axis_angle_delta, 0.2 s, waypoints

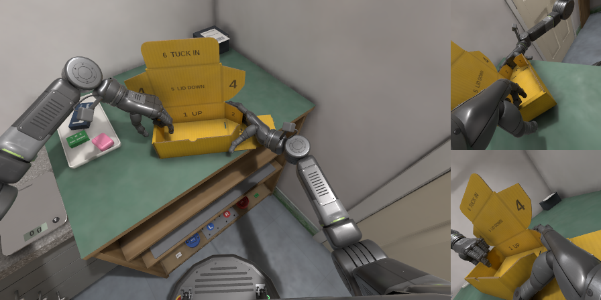R 517 -25 881, -1 98 -18, 99 4 14, 96, tips 15 -37 106, 21 129 107, 4 130 108, -13 131 104, -31 125 83. L 493 173 897, -1 -6 -100, -8 99 -6, 42, tips 15 -11 125, 16 -85 126, 5 -50 89, -10 -40 66, -22 -39 59. Base. Head -2 52. Camera 89 -16 1364, 58 -1 -82, -4 -100 -1

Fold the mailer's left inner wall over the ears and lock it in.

right position: 0.1 0.0 -0.3; rotation: 0.75 0.66 -0.09 0.4; thumb: 0.0 0.0 0.0; index: 0.0 0.0 0.0; ring: 0.0 0.0 0.0; little: 0.1 0.0 0.0
left position: 0.0 -0.1 0.7; rotation: 0.98 0.15 0.08 7.0; gripper: 4.5; thumb: 0.0 0.3 0.0; index: -0.1 -0.1 0.0; middle: 0.0 -0.1 0.2; ring: 0.0 0.0 0.0; little: 0.1 0.0 -0.1
base: 0.0 0.0 0.0
